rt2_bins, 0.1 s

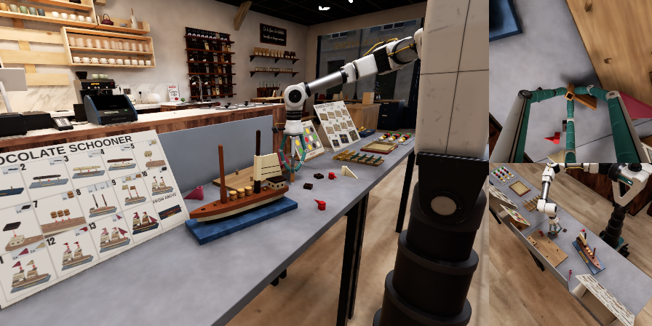R 505 -288 54, 0 0 -100, 55 -84 0, 18, tips 0 -15 199, 13 8 199, -14 8 200. Base. Camera -13 535 386, 66 -69 -30, -73 -68 -3

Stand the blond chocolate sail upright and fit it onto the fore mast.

0 128 128 128 128 128 128 253 128 131 126 125 125 126 131 126 126 128 128 128
